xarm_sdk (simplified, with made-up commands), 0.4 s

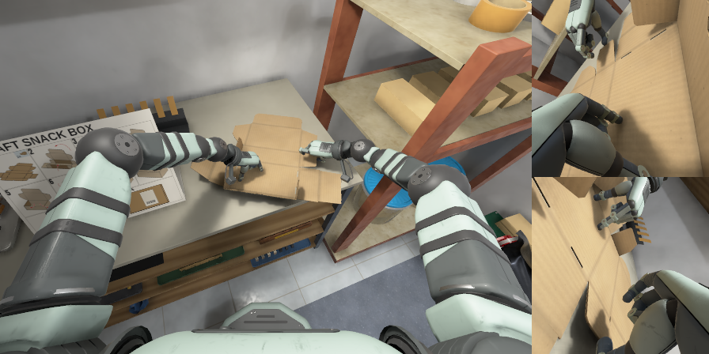R 661 -162 26, 42 20 -89, 22 92 31, 31, tips 12 8 92, 13 67 91, 5 36 63, -9 34 56. L 597 46 12, 2 -2 -100, -49 87 -3, 52, tips 12 7 104, 12 -77 107, 5 -37 56, -9 -35 49. Base. Head 0 55. Camera 124 -3 670, 57 0 -82, 0 -100 0
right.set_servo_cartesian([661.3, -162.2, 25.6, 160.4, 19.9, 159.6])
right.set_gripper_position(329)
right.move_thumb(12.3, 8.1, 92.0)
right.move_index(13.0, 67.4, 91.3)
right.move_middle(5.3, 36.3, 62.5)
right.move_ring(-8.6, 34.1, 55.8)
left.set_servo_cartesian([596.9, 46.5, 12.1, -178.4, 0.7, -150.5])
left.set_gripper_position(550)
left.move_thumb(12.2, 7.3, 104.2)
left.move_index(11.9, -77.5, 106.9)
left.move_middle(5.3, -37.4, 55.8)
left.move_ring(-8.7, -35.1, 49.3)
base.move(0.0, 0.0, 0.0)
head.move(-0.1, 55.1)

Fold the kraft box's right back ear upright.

right.set_servo_cartesian([662.4, -138.3, 56.6, 146.3, 19.6, 159.7])
right.set_gripper_position(258)
right.move_thumb(15.3, 14.1, 89.0)
right.move_index(12.8, 67.7, 91.2)
right.move_middle(5.3, 36.4, 62.6)
right.move_ring(-8.6, 34.0, 55.9)
left.set_servo_cartesian([594.4, 47.2, 2.4, -178.8, 0.2, -150.6])
left.set_gripper_position(392)
left.move_thumb(13.0, 0.1, 106.2)
left.move_index(12.6, -77.0, 107.4)
left.move_middle(5.3, -37.4, 53.8)
left.move_ring(-8.7, -36.1, 47.3)
base.move(0.0, 0.1, 0.0)
